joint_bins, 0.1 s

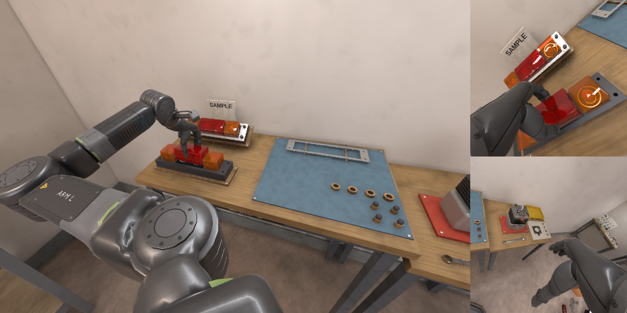R joints 122 26 -71 102 -95 107 -106, 431 -57 337, 0 0 -100, 100 0 0, 96, tips 15 -12 123, 21 106 124, 4 106 125, -13 107 122, -28 104 102. L joints 98 139 -83 106 81 -70 14, 95 691 89, -10 -6 -99, -67 -73 12, 52, tips 15 -14 124, 23 -81 125, 6 -81 125, -10 -43 55, -22 -42 51. Torso joints 247. Base. Head 69 36. Camera 62 85 485, 25 76 -61, 93 -36 -7

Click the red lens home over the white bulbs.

128 128 128 128 128 128 128 255 128 128 128 128 128 128 128 128 128 128 128 128 128 128 128 128 128 127 128 128 129 128 99 128 128 128 128 128 128 128 128 128 128 128 128 128 128 128 128 128 128 128 128 128
